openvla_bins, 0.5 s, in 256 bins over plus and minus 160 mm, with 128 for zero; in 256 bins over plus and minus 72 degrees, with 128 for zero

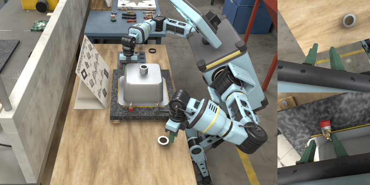R -67 -128 1724, -3 88 47, 100 0 5, 43. L 152 195 1169, -4 77 64, 50 -54 68, 31. Base. Camera 1076, 3 -77 -63

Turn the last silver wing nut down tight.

108 126 130 128 128 128 99 128 128 128 128 128 128 72 128 128 128
